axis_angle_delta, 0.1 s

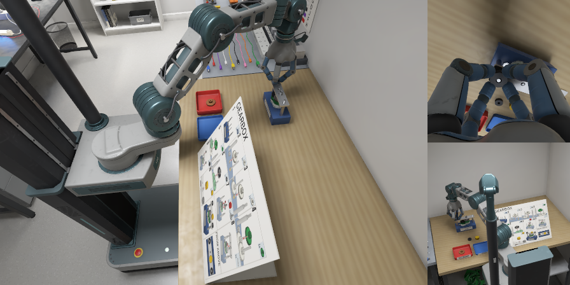R 658 266 975, 0 0 -100, -39 -92 0, 24, tips 0 -21 157, 21 0 157, 0 22 157, -21 0 157. Base. Camera 372 -467 1553, 1 61 -80, 99 -9 -5

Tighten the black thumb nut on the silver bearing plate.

position: 0.0 0.0 0.1; rotation: 0.00 0.00 -1.00 11.5; gripper: 1.0; thumb: 0.0 0.1 0.0; index: -0.1 0.0 0.0; middle: 0.0 -0.1 0.0; ring: -0.1 0.0 0.0
base: 0.0 0.0 0.0
